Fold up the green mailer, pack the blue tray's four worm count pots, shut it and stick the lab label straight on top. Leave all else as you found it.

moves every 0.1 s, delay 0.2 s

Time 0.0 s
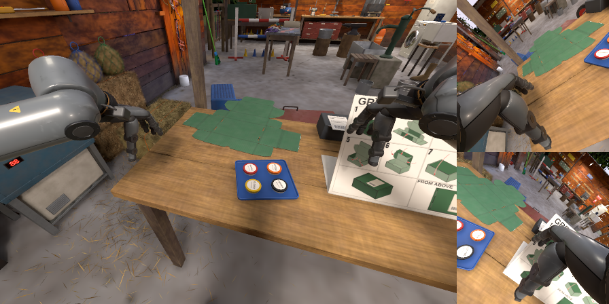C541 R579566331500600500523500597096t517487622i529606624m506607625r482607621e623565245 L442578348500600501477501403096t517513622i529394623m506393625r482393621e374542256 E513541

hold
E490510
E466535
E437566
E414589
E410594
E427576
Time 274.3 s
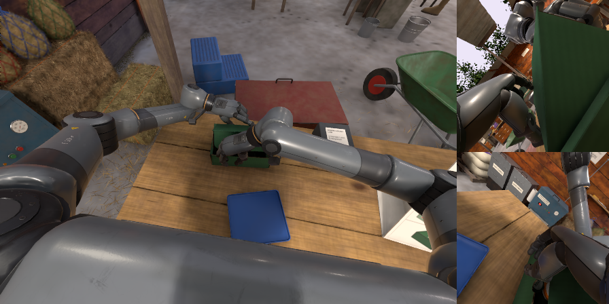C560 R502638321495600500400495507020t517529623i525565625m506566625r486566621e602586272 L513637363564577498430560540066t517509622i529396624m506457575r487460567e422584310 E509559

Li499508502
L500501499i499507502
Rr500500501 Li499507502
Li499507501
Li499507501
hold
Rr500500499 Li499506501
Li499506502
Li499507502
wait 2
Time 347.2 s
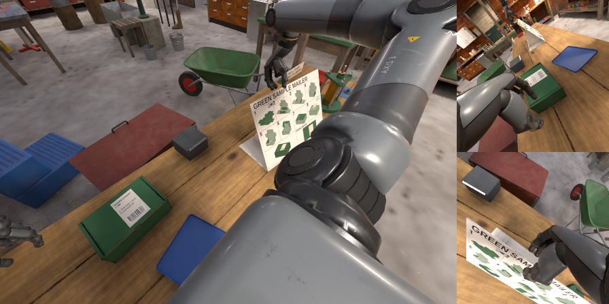C552 R549597406531586460447551568034t517521623i526573625m506572625r487541566e575527327 L380615270505600495436500423024t516482624i526425625m506456575r487460567e384539179 E452551

R505513494t500504500i500498500m500497500r500500499
R503507496t500497501i500500501m500501501r500500502
R501502498m500501500r500500501
Ri500501500
Rt500503500i500497500m500497500
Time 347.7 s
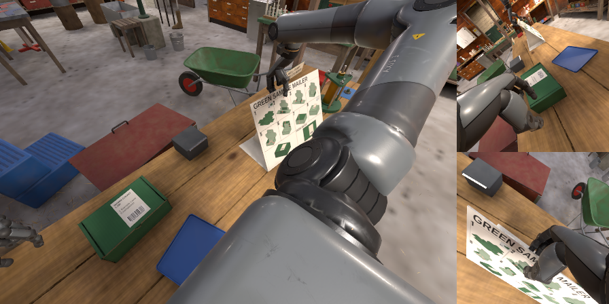C552 R551601404531586460447551568032t517522624i526571625m506571625r487540567e575526325 L380615270505600495436500423024t516482624i526425625m506456575r487460567e384539179 E452551

Rt500506500i499494500m500495500
hold
Rt500505500i499494500m500495500
Rt500504500i499494500m500495500
Rt500504500i499494500m500495500
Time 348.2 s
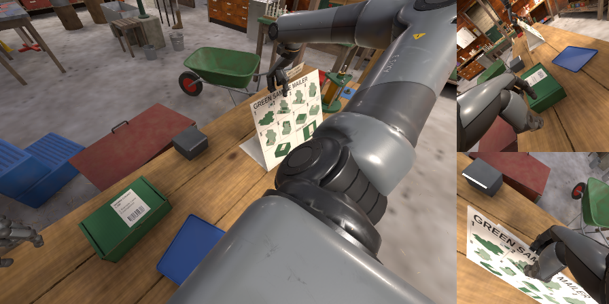C552 R551601404531586460447551568020t517528624i525564625m506565625r487540567e575526325 L380615270505600495436500423024t516482624i526425625m506456575r487460567e384539179 E452551

Rt500504500i499494500m500495500
Rt500505500i499494500m500495500
Rt500505500i499494500m500495500
R500500500t500505500i499493499m500495500
Rt500505500i500499499m500495500
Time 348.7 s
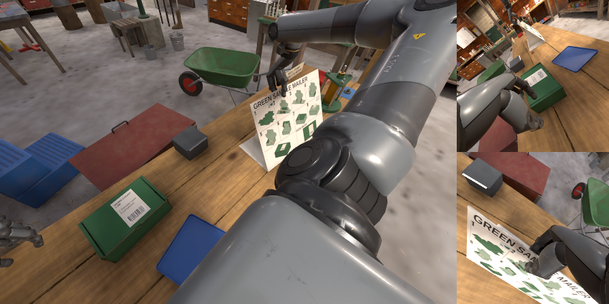C552 R551601404531586460447551568005t517535624i524556626m506557625r487540567e575526325 L380615270505600495436500423024t516482624i526425625m506456575r487460567e384539178 E452551

Rt500505500m500495500
Rt500501499i500498499m500499499
Rt500504498i500495499m500498498r500500499
Rt501508497i499493499m500496497r500500497
Rt501510496i499493498m500495497
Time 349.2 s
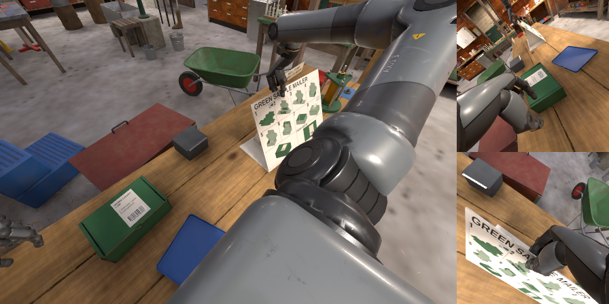C552 R551601404531586460447551568001t517538624i524554625m506555625r487540566e575526325 L380615270505600495436500423024t516482624i526425625m506456575r487460567e384539178 E452551

Rt501510497m500495498r500500497
R499500498r500500497
R493500492r500500497
R485499485500499500500r500500497
R479499479500498500500r500500497
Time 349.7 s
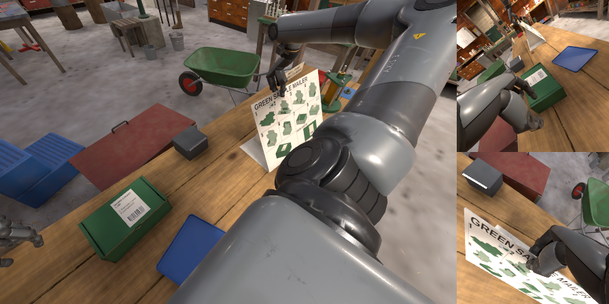C552 R549601401531586460447551568000t516538623i524553625m506554624r487540561e575525324 L380615270505600495436500423024t516482624i526425625m506456575r487460567e384539178 E452551

R476499475500498500500
R475499473500498500500m500496498r500501498
R474500473500498500500
R474500474500498500500
R475500475499498500500t502510497r500501499
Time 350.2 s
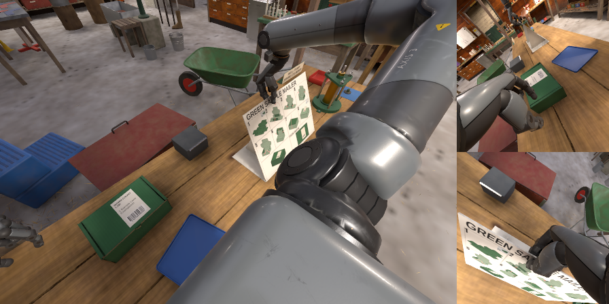C552 R535601388533586462444551566000t516538623i524553625m506554624r487541558e577519319 L380615270505600495436500423024t516482624i526425625m506456575r487460567e384539179 E452551

R475500474499498500500
R475499474500498501500
R474499473500498501500
R474500474500498500500
R475500475500498500500
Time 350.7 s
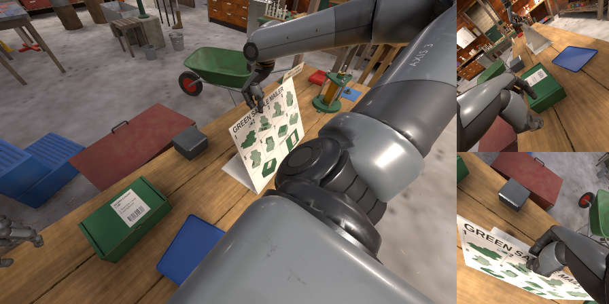C552 R521601374535586463441551563000t516538623i524552625m506554624r487542557e577516316 L380615270505600495436500423024t516482624i526425625m506456575r487460567e384539179 E452551

R477500476499498500500
R483499482
R489500488500499500500
R494500494
hold
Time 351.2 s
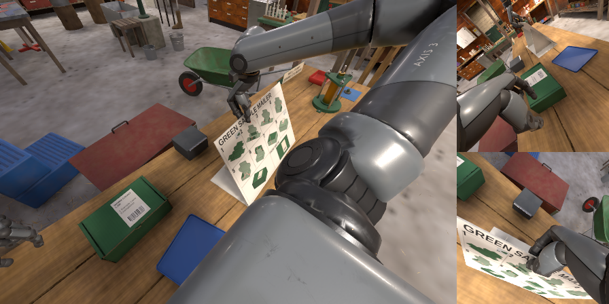C552 R512601365536586464440551561000t516538623i524552624m506554624r487542557e577516316 L380615270505600495436500423024t516482624i526425625m506456575r487460567e384539178 E452551

hold
hold
R500500501500504500500t503511496r500501499
R500500502500508500500
R500500502500510500500
R500500502500511500500
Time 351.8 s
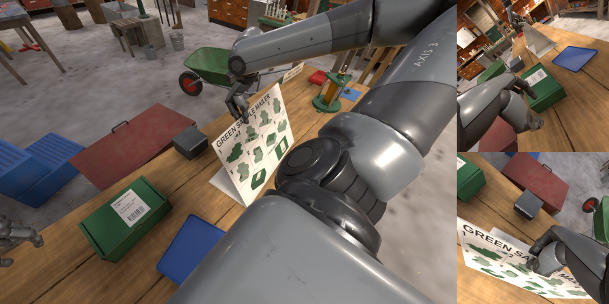C552 R512601365535586463442551564000t516538623i524552624m506554624r486543557e577516317 L380615270505600495436500423024t516482624i526425625m506456575r487460567e384539179 E452551

R500499502500510500500
R500499502500509500500
R500500501500506500500e502503500
hold
hold
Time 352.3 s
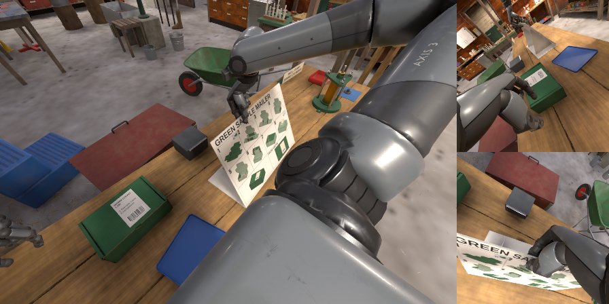C552 R511601366527586457454551573000t516537623i524551624m506555624r486543556e577517316 L380615270505600495436500423024t516482624i526425625m506456575r487460567e384539178 E452551

hold
Rt503508497i500498499m500496498
Rt501503500i500499500m500499500
Rt500499500i500501500m500501500
Rt500499500i500501500m500501500
Rt500498500i500502500m500502500
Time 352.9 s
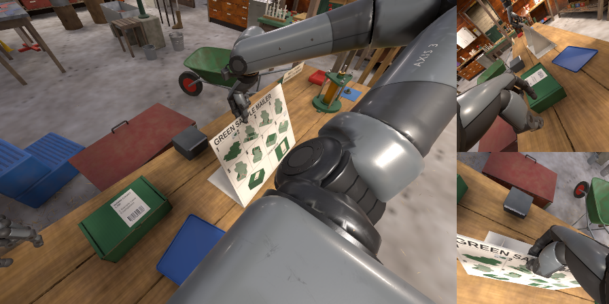C552 R511601366527586457455551573003t516535624i524552624m506557625r486543556e577517317 L380615270505600495436500423024t516482624i526425625m506456575r487460567e384539178 E452551

R500500500t500498500i500503500m500502500
Rt500495500i501508500m500506500r500499502
Rt501490500i501514501m500511500r500499505
Rt501488500i501515501m500513500r500499505
Rt501491500i501512500m500509500r500499505
Rr500499505
Rr500499505
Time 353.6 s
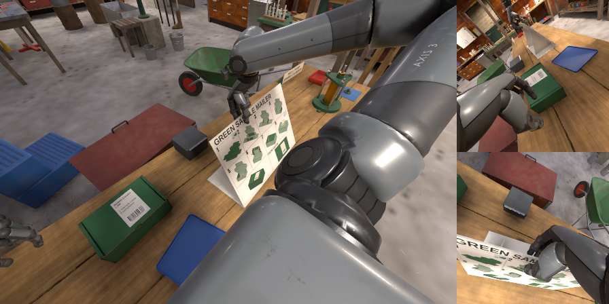C552 R511601366527586457455551573027t517525624i525567625m506569625r487542561e577517317 L380615270505600495436500423024t516482624i526425625m506456575r487460567e384539179 E452551

hold
hold
hold
hold
R499498500
R496489504
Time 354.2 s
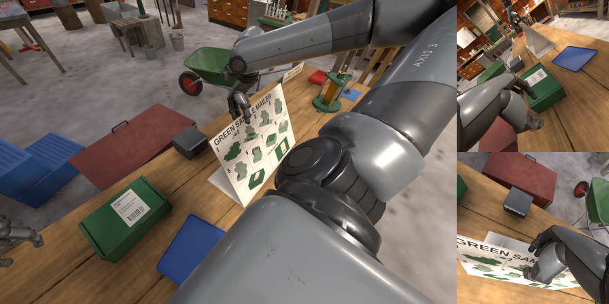C552 R511601366527586457455551573033t517522624i526572624m506572625r487541566e577517317 L380615270505600495436500423024t516482624i526425625m506456575r487460567e384539179 E452551

R492480508t500499500i500501500m500501500
R489475511
R489472511i500502500m500502500
R490467510t500499500m500501500
R491462510t500499500m500501500
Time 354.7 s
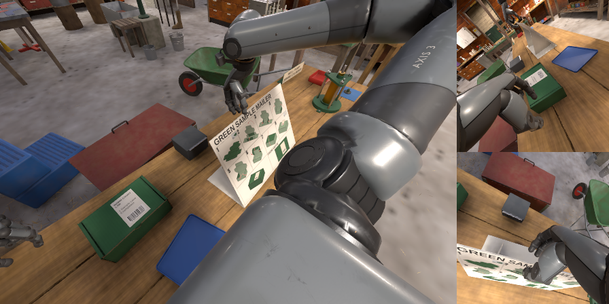C552 R507591370527586457455551573035t517521624i526573624m506573625r487541566e577519319 L380615270505600495436500423024t516482624i526425625m506456575r487460567e384539178 E452551

R492466507
R494474505
R497485503
hold
hold
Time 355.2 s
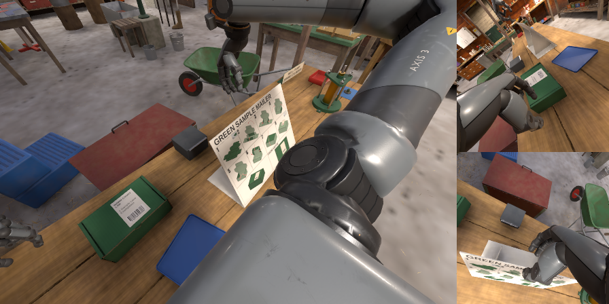C552 R504575373527586457454551573037t517520624i526574624m506574625r487541566e575522323 L380615270505600495436500423024t516482624i526425625m506456575r487460567e384539179 E452551

hold
hold
hold
hold
hold
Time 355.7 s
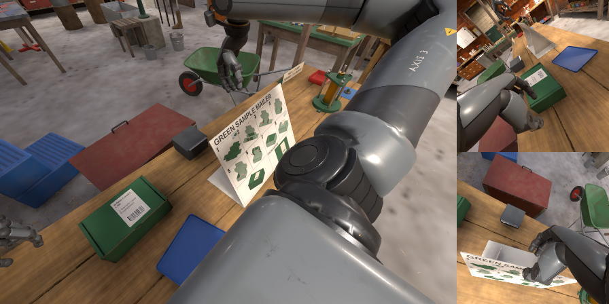C552 R504575373527586457454551573037t517520624i526574624m506574625r487541566e575522323 L380615270505600495436500423024t516482624i526425625m506456575r487460567e384539178 E452551

hold
hold
hold
hold
hold
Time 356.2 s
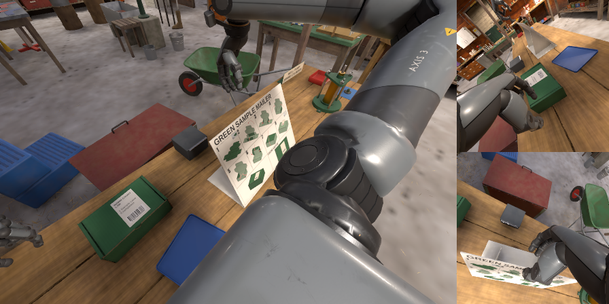C552 R504575373527586457454551573037t517520624i526574624m506574625r487541566e575522323 L380615270505600495436500423024t516482624i526425625m506456575r487460567e384539178 E452551

done
